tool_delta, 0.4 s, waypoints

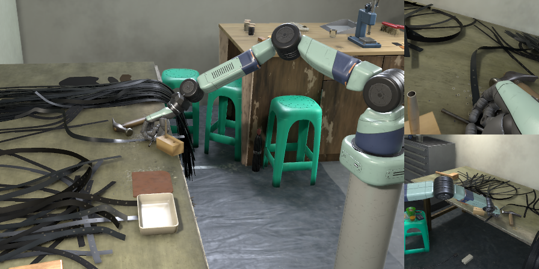R -160 771 1618, -13 92 -36, -99 -9 13, 0, tips 18 37 105, 19 53 107, 7 44 71, -10 40 63, -21 39 57. Camera 767, 1 41 91, 100 -3 0

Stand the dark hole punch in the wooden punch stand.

R507502482500500500501t501502499i500497499m500500496r500501497l501501498
